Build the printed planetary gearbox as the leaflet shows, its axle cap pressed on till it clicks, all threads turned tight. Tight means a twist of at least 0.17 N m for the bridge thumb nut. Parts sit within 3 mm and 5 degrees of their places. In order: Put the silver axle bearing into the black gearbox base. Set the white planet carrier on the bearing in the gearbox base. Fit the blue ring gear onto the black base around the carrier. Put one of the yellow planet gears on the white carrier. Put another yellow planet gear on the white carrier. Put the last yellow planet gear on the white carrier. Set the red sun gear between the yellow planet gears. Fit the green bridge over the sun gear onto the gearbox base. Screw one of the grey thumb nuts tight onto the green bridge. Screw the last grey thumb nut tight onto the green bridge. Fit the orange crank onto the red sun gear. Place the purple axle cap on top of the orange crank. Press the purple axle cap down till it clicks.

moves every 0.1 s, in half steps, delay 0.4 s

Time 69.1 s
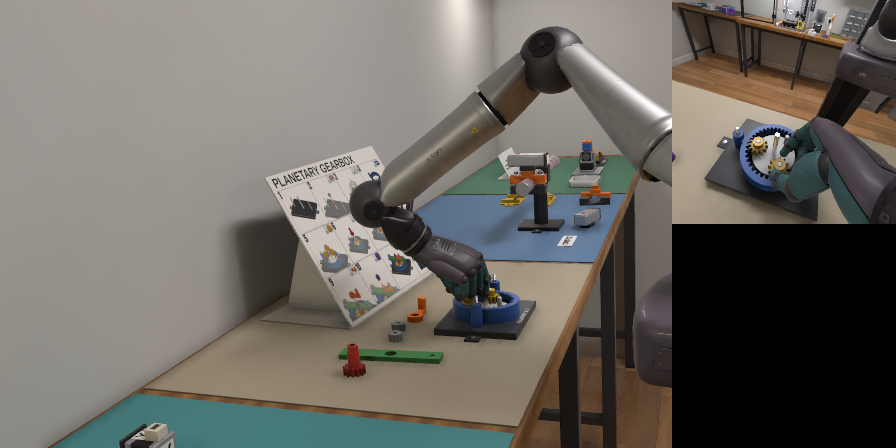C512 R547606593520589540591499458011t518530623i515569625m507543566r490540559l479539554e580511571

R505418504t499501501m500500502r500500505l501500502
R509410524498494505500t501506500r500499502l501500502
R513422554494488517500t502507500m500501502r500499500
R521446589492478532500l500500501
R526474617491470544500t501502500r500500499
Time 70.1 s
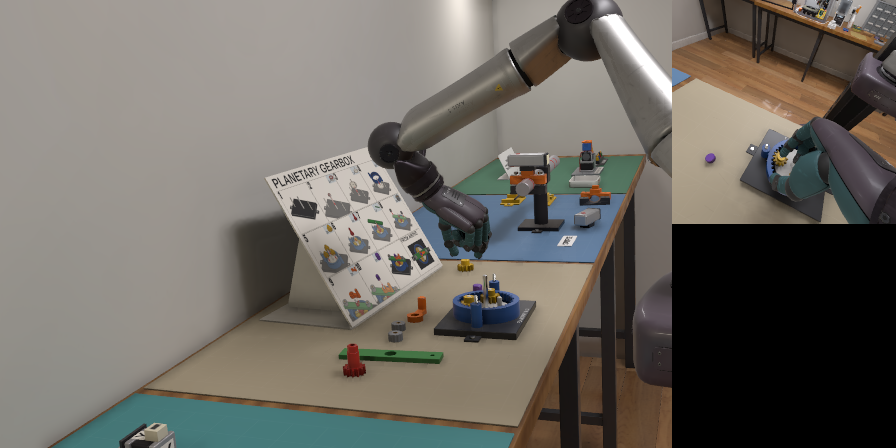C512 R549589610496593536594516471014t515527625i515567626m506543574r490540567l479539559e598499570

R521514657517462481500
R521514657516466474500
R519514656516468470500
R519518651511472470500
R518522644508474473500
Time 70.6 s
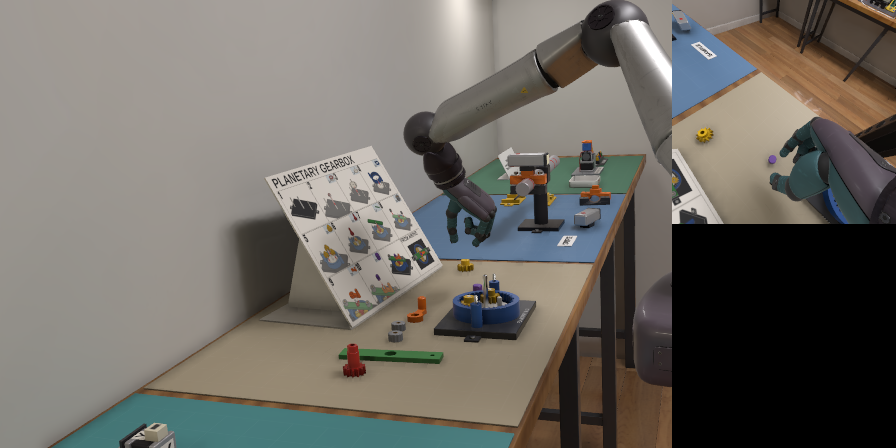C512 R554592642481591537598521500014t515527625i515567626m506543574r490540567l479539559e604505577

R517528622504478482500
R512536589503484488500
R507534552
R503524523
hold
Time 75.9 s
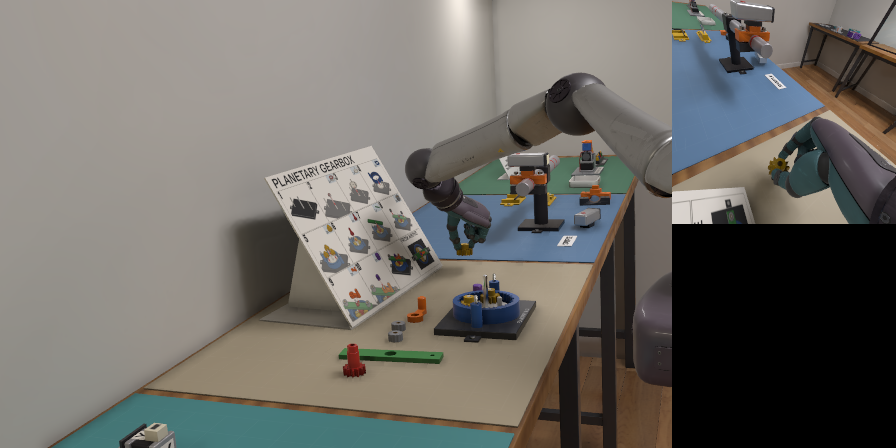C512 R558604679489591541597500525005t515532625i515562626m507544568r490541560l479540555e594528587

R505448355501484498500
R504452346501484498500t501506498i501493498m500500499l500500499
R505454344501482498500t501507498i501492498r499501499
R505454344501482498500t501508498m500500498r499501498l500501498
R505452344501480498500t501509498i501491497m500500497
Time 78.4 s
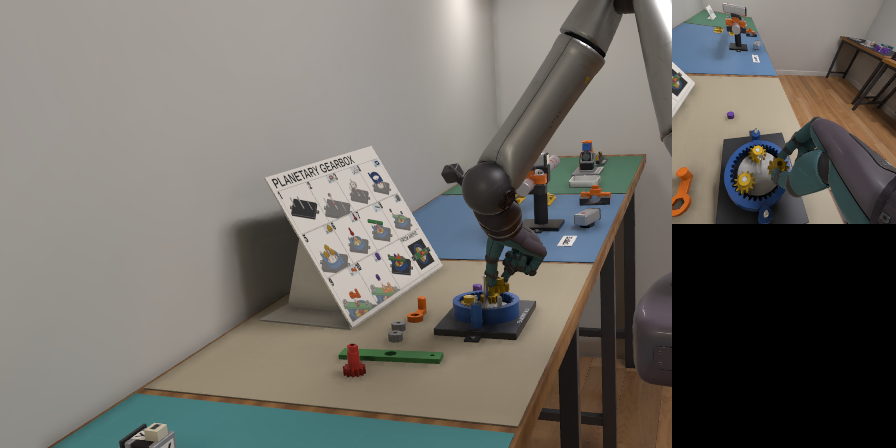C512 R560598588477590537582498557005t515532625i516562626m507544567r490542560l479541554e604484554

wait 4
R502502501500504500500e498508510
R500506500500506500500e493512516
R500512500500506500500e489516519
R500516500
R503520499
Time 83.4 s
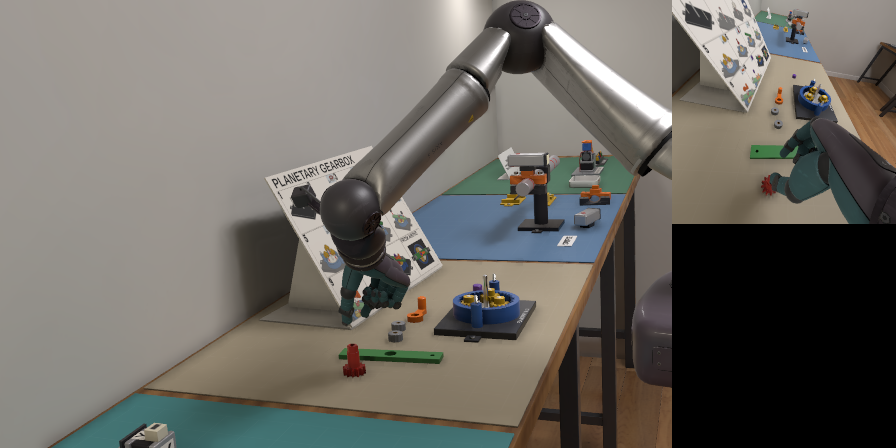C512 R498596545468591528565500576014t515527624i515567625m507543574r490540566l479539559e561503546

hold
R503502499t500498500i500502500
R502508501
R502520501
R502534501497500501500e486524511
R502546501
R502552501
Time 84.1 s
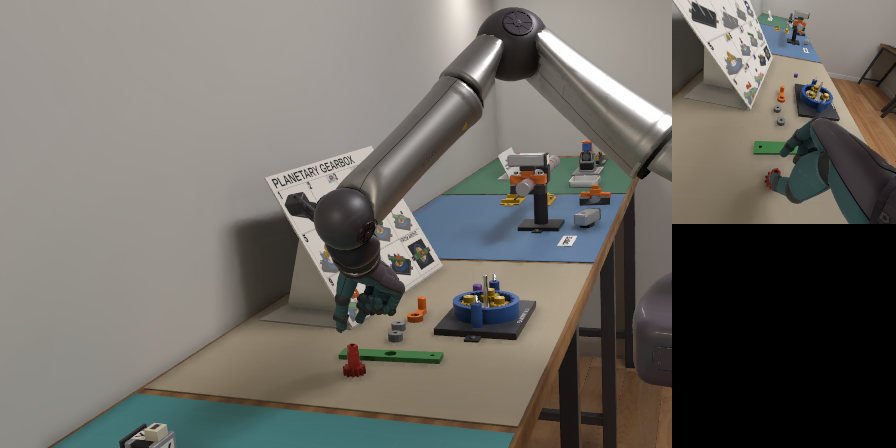C512 R498598544468591528565499576016t515525624i515568625m507543574r490540566l479539560e560504545

R502548501
R502538501
R502526501
hold
hold
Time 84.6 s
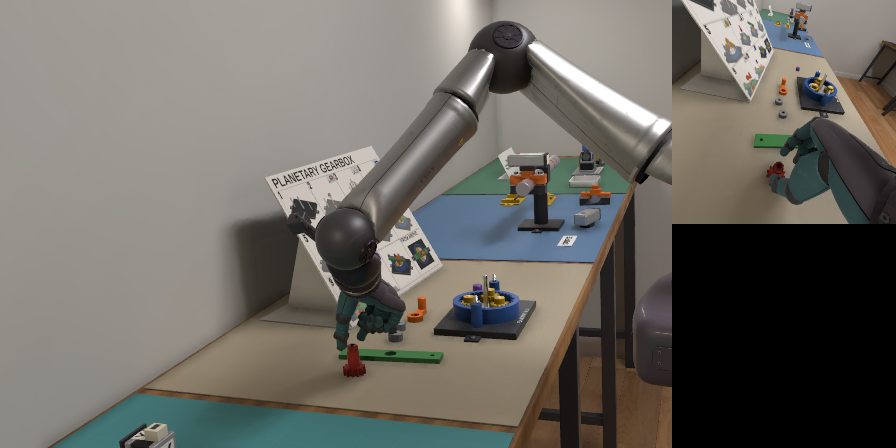C512 R498606544468591527565500576016t515525624i515569625m507543574r490540566l479539560e557509547

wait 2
Rt500504500i500495500
hold
Rt500504500i500495500
Rt500503500i501495500
Rt500503500i501495500
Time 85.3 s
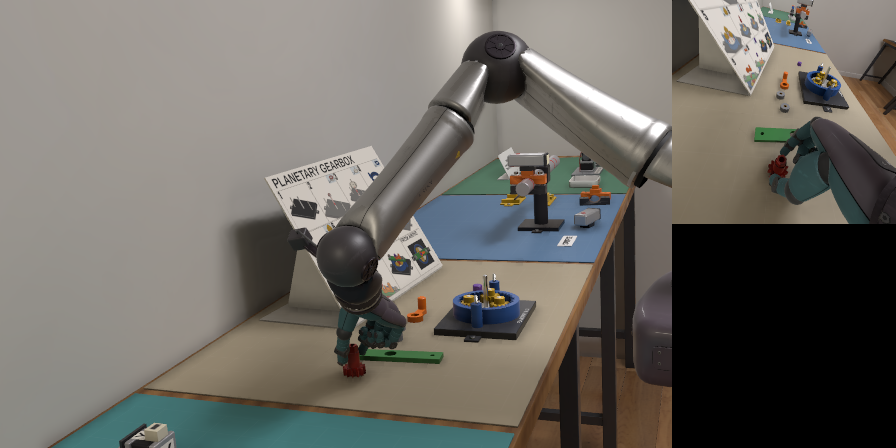C512 R497610544468591527565500576016t515525624i515569625m507543574r490540566l479539560e555511547

Rt500503500i501495500
Rt500503500
Ri500496498
Rt500507498i500492497m500500498r500500498l500500498
Rt500511497i501489496m500500497r500500497
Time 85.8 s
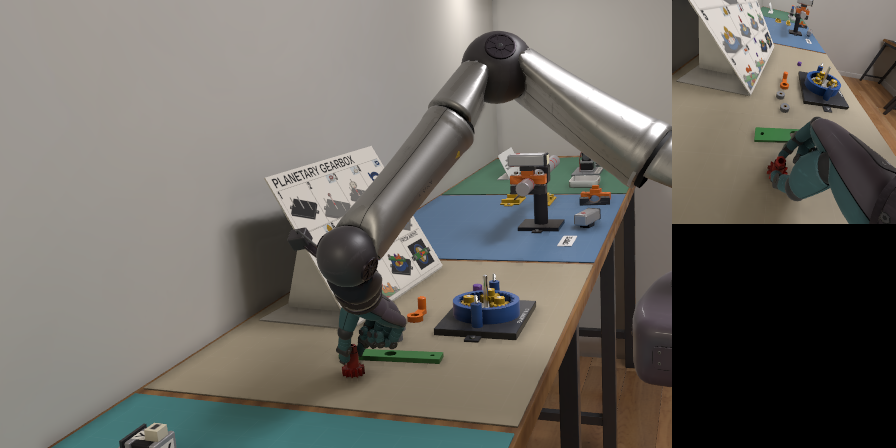C512 R497610544468591527565500576007t515530624i516561626m507543574r490540566l479539560e555511547

R504496500m500500497r500500497l501500497
R504490500t501511497i502489497m500500497r500500497
R504480502m500500497r500500497l501501497
R502470501m500500497r500500497
R502462501
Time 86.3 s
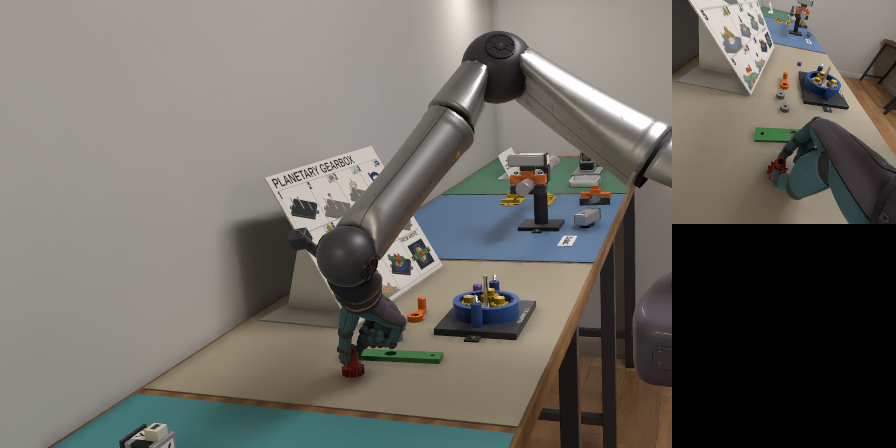C512 R497610544468591527565500576005t515531624i516559625m507543572r490540564l479539558e555511547

R503456499m500500497r500500497l500500498
R502462501
R502474501
Rm500500497r499501498l500501498
hold
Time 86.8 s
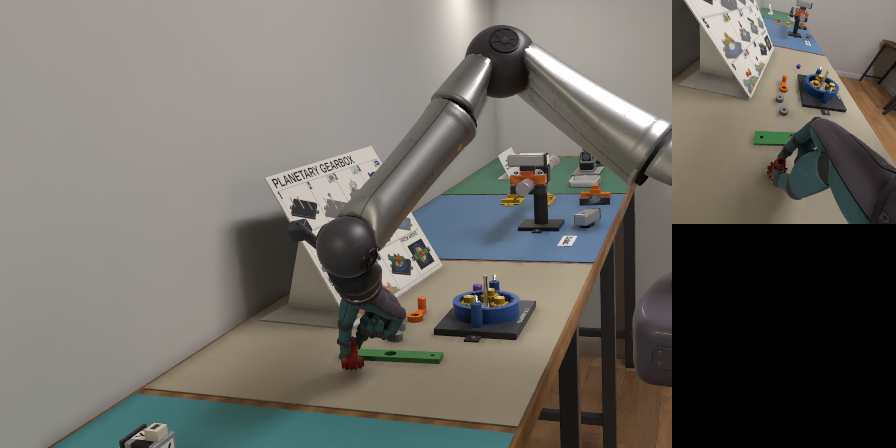C512 R498605544468591527565500576005t515531624i516559625m507544568r490540560l479540554e558507547

hold
R514484508m500501499r500502499l500501499
R529470522500502500500
R556454545499504502500
R580450565499506502500
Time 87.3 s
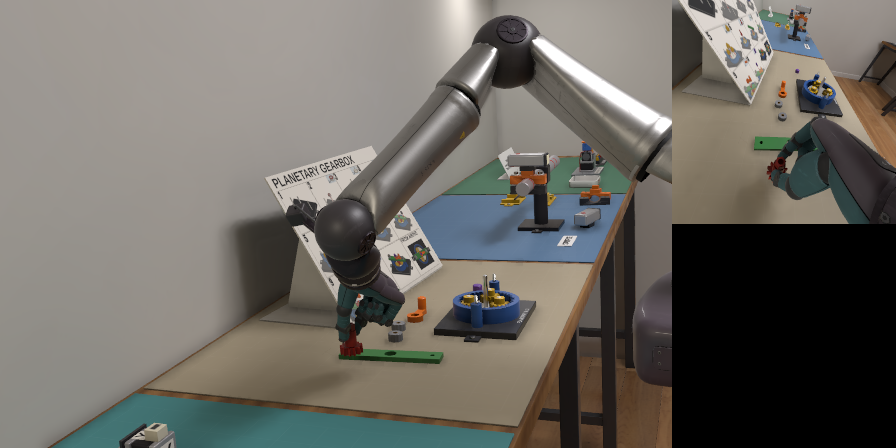C512 R498601544468591527565500576005t515531624i516559625m507544563r490541557l479541551e559506546

R599450582499508502500
R610452592500510500500
R613456595500512500500e616438515
R615458596500512500500e616442506
R617462595500514500500e616446496
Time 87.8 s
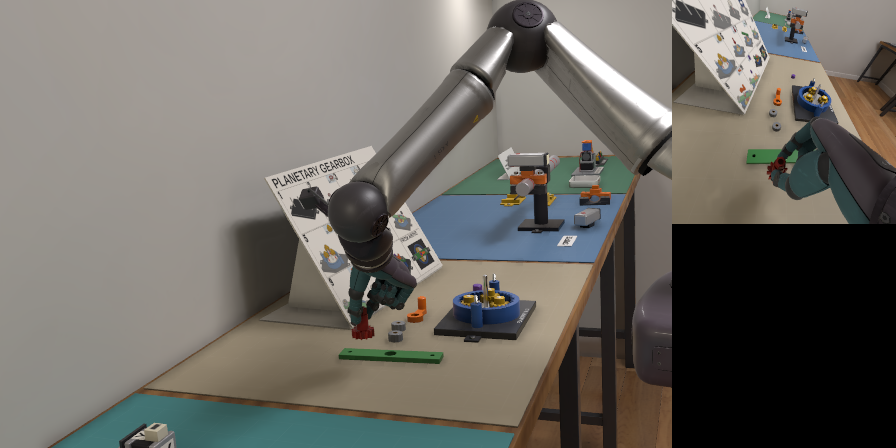C512 R506595552468591527566501575006t515531624i516559625m507545563r490542556l478542551e571497550

R619462596500512500500e614448482
R619468596500512500500
R618474598500512500500
R614486593500512500500
R605500587500510500500
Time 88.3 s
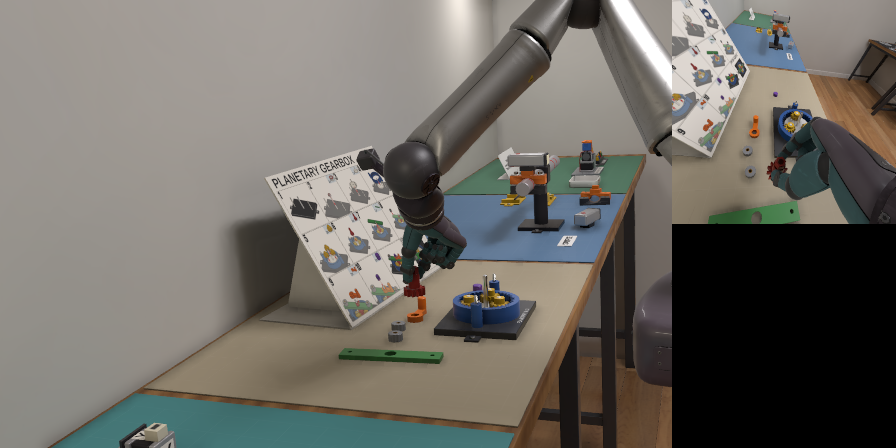C512 R528586571470591530572502569006t515531624i516559625m507545563r490542556l478542551e595485551

R582518566t502512497i501490497r500501500
R556532545500504500500
R529528522
R515518511
hold
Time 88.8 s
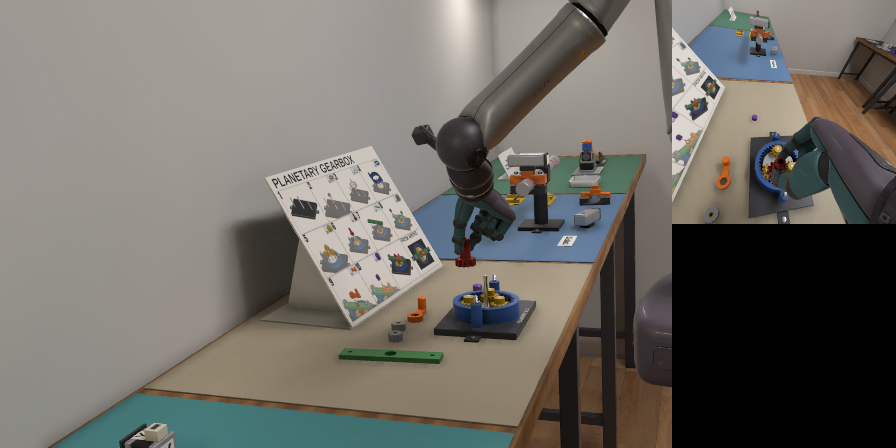C512 R551583590472591532577502563006t515531624i516559625m507545563r490542556l478542551e611478545

hold
hold
R499502497503494499500
R497506497505488498500
R499512497
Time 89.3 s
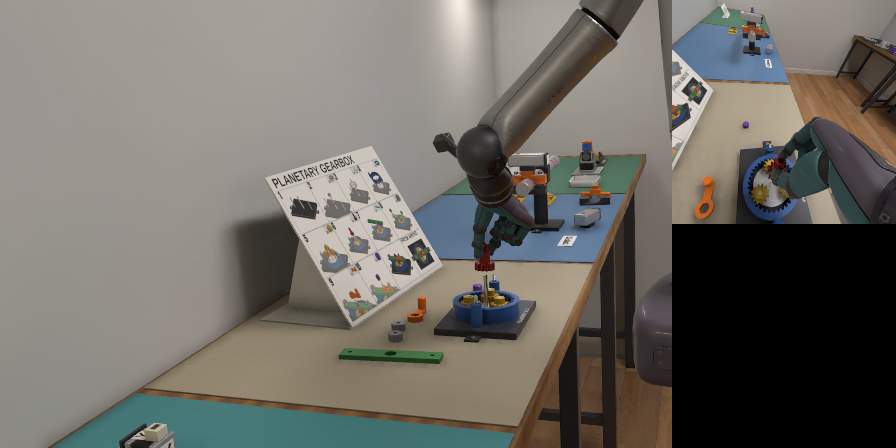C512 R556587594472591532578502563005t516532624i516560626m507545563r490543556l478542551e611479547

R501516498
R503520499503498499500
R501524498
R501536498t500510497i502489496
R502546501e480528544
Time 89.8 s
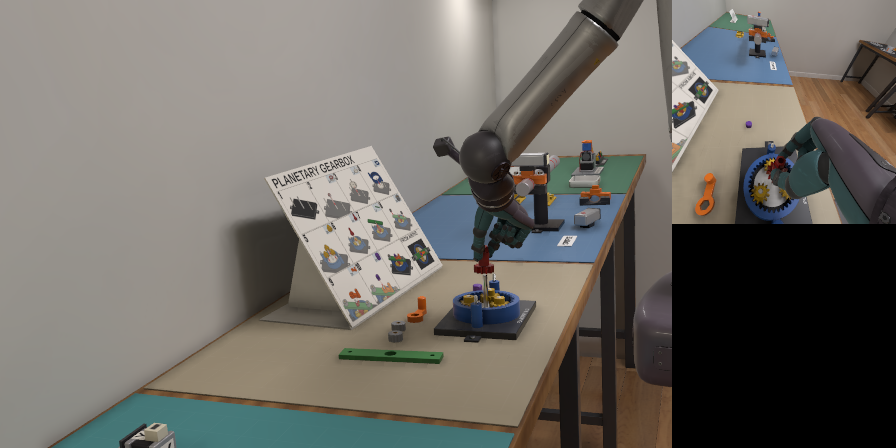C512 R555589594471590532575500567005t516532624i516560626m507545563r490543556l478542551e610480548

R503546499
R503538499
R501528498
R502524501
R502522501
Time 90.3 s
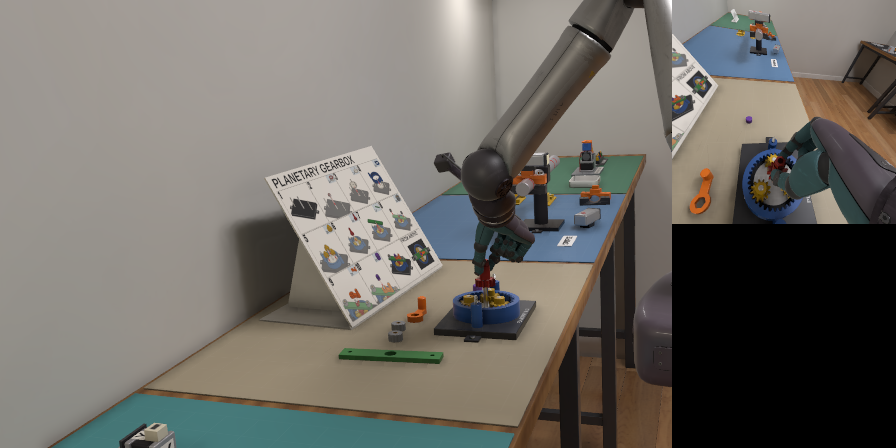C512 R555596594472590533574499567006t516531624i516559625m507545563r490543556l478542551e607484554

R502520501
R501516498
R503514499
hold
R502504501
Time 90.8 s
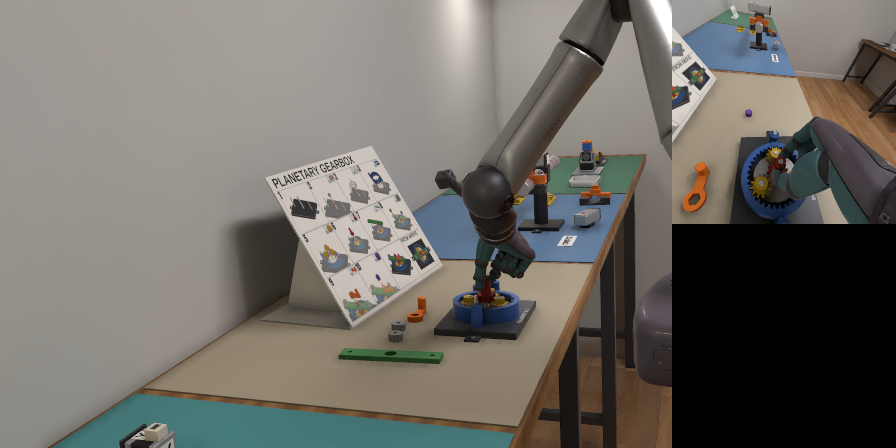C512 R555602594472590533574499567006t515531624i516559625m507545563r490543556l478542551e604487558

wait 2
Rt501509498i501493498
Rt500503499i500497499
Rt500499500i500501500
Rt500497500i500503500
Rt500495500i500505500
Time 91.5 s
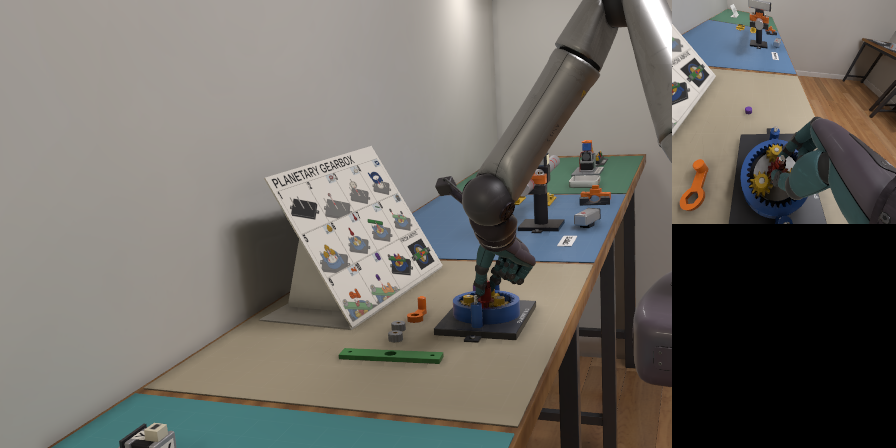C512 R555603594472590533574499567007t515530624i516560625m507545563r490543556l478542551e603488560

Rt500495500i499507500m500499505r500498503l500499503
Rt500498500i499505500m500499504r500497504
Rm500499508r500498506l501498506
Rt500501500l500499503
R501490498m499501504r500500502
R501480498m499500502r500500502l500500502
R503462499m500500502r500500502
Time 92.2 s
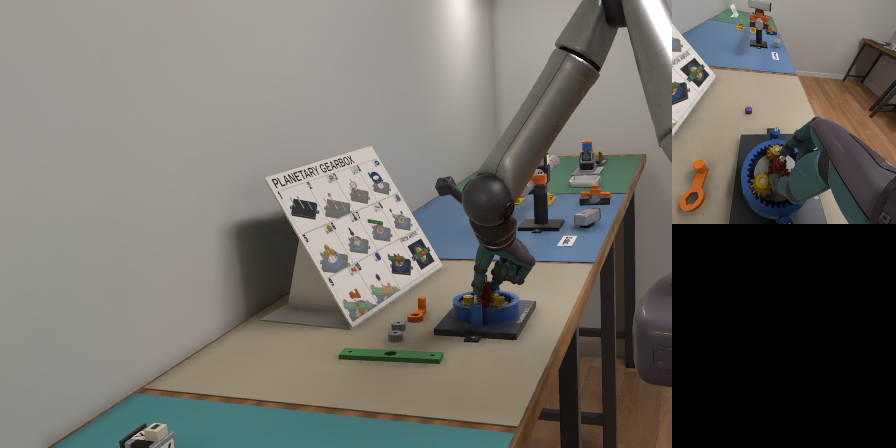C512 R555604595472590533575499567015t515525624i515567625m507544567r490541559l478541553e603488560

R503450499m500500502r500500502
R503450497m500500502r500500502l501500502
R501458498r500500502
R501474498
hold
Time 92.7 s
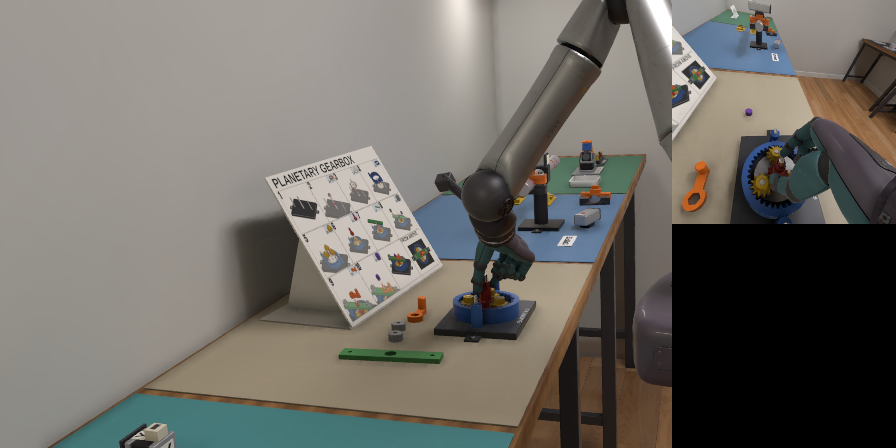C512 R555600594472590533575499567014t515526624i515568625m506543573r490540564l478539558e605485556

hold
hold
R503498499
Rt500496501i500505501
Rt499485502i499518502
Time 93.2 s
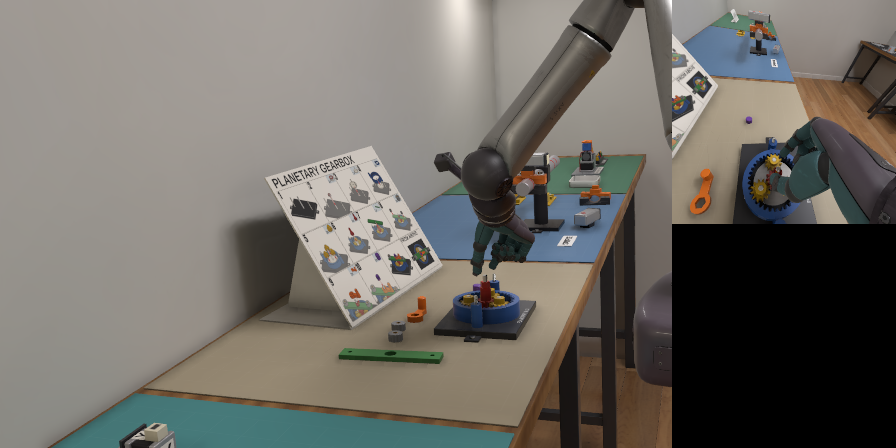C512 R555594594472590533575499567014t515526624i515568625m506543574r490540566l479539559e608482552

Rt500472501i500526501
Rt500468498i500531497
Rt501476496i501521496
hold
hold
hold
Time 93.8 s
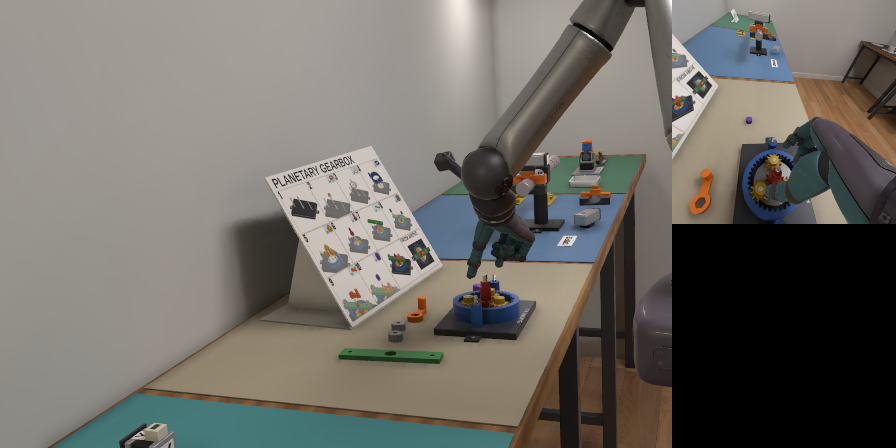C512 R555594594472590533574499567054t515500626i515595627m506543574r490540566l479539559e608482552

hold
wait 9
R496490494498498499500t500513502i500493501
R488484488496496498500t500517500i500488501
R474480475495492496500t500517496i500489500
R460482462493486492500t500513489i500493498e492500499
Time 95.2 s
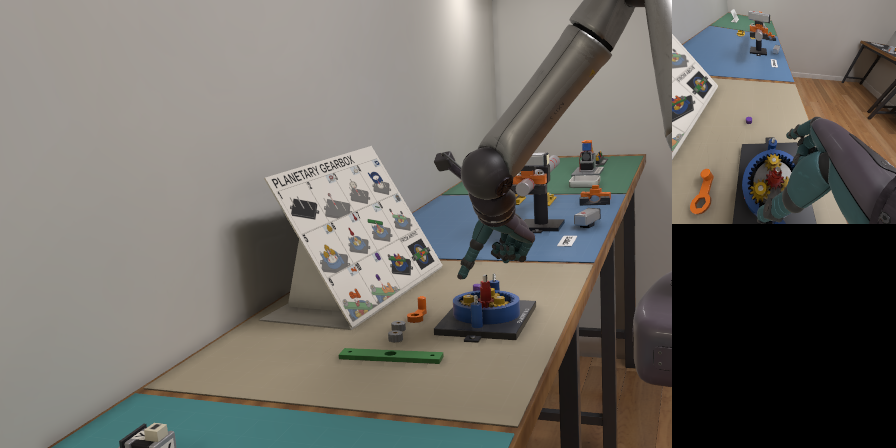C512 R555594594472590533575499567071t515488623i515604624m506543574r490540566l479539559e608482552

R445490447488480488500t501512484i500491488
R432496436485474484500t501510487i501488482
R423502428482470481500i501490485
R420508424481466478500t499500499i500499499
R417512422480466476500t500504499i500499501m500500499r500500499l500500499
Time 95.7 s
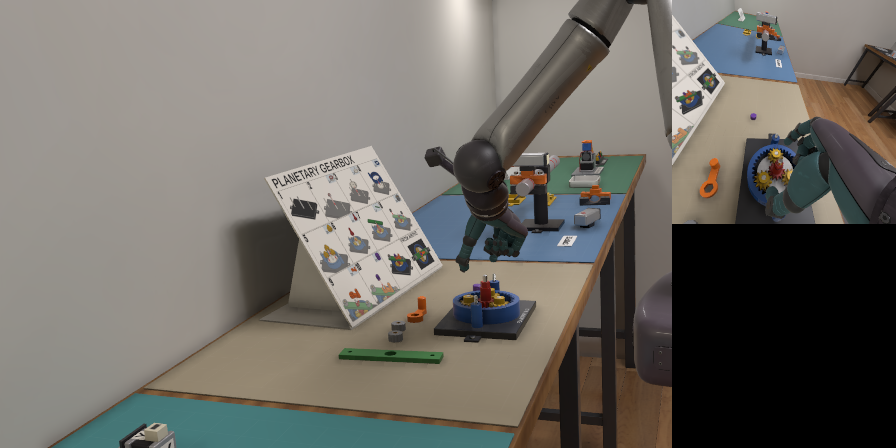C512 R550591589473592528570499571038t516512614i515586623m506543574r490540566l479539559e607481551

R418514423481464474500t500501500i500500499m500501500r500499500l500499500
R418520425483466475500t500504499i500497496m500500499r500500499l500500499
R421524427487468476500t500504499i500495497m500500497r500500497l500500498
R428532432489472480500t500505499l501500497
R438538439490476482500t500497500i500500499m500500502r500500502l500500501
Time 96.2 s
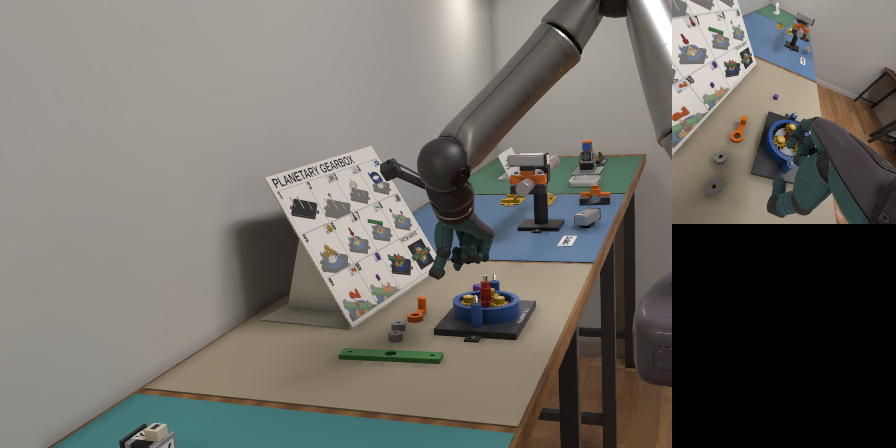C512 R534593573484598511552499585026t516519607i516577610m506543574r490540566l479539559e597486555

R450544451493482486500i500502500m500500503r500500502e430552514
R462548463495488491500r500500502l500500502
R476546476498492495500r500500501l500500501
R487540485
R494526493
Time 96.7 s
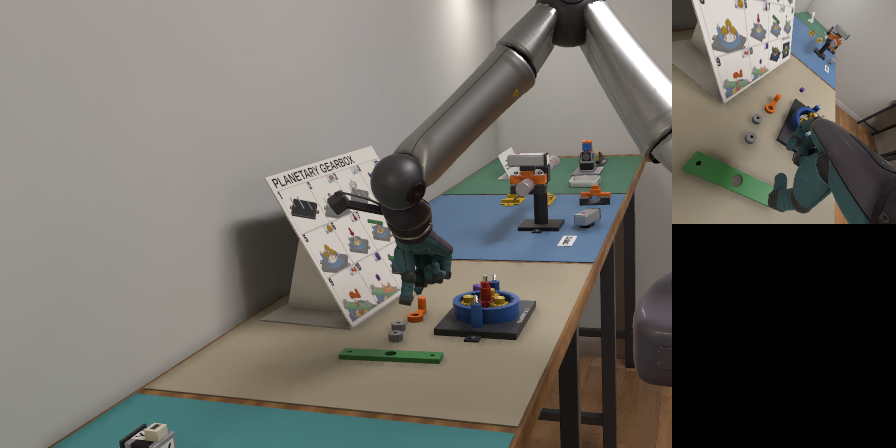C512 R520599560498600501535500594024t516520606i516575607m506543574r490540565l479539558e581496558

hold
R503504499
hold
hold
hold
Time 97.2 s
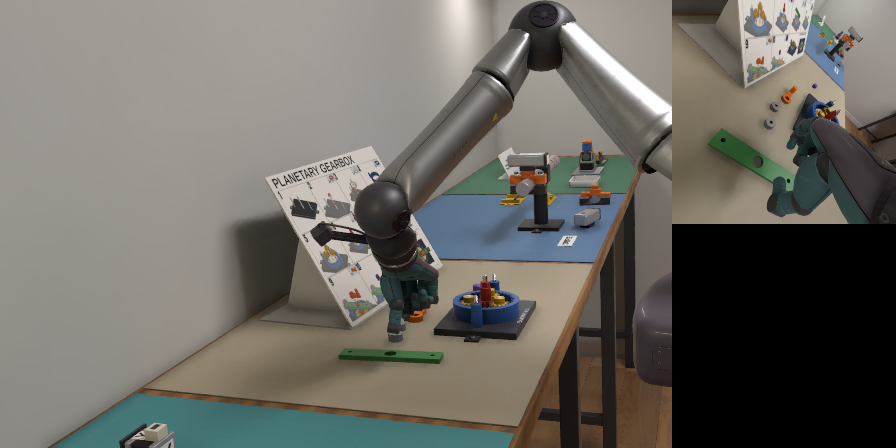C512 R516607556500600500531500595026t516518606i516575608m506543574r490540566l478539559e574502559

R502506501
R502514501
R502530501
R502542501
R504552502
R504552502
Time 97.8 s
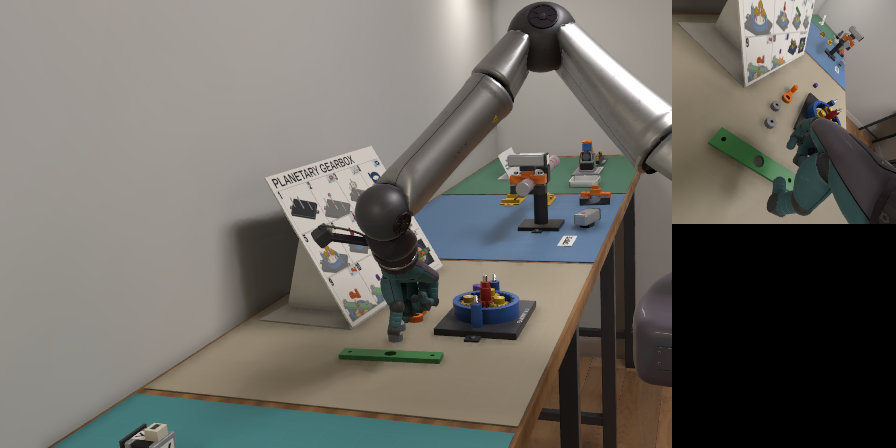C512 R517608556500600500532500595026t516518606i516575608m506543574r490540566l478539559e574502559

R504544500
R503532499
R503518499
R502508501
hold
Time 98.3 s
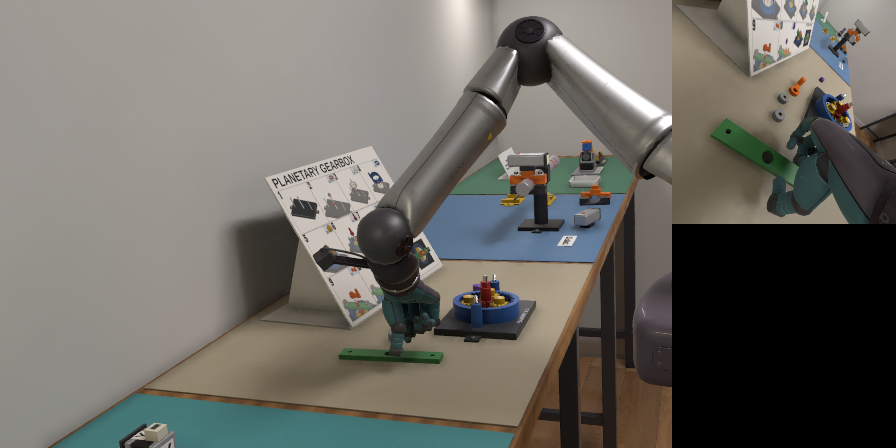C512 R517617556500600500532500595026t516518606i516575608m506543574r490540566l478539559e569508561

hold
Rt500504500i500495500
hold
hold
Rt501502500i501495500
Rt501502500
